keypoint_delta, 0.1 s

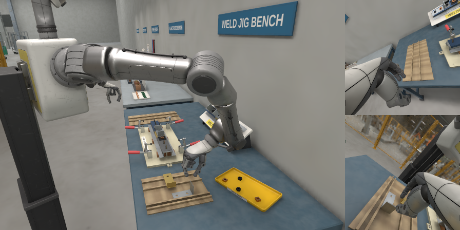R 62 559 765, -19 98 -3, -95 -19 -23, 10, tips 15 32 135, 16 69 135, 7 47 80, -11 44 72. L -439 462 1532, 0 100 0, -72 0 -70, 50, tips 13 -18 134, 26 -83 136, 7 -84 136, -11 -44 71. Base. Camera 649, -1 36 93, 100 3 0

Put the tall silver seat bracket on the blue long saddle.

R504508492504501499496499495t500500500i500501500m500499499r500500500 L500500500503500503497500497t500500500m500499500r500500499
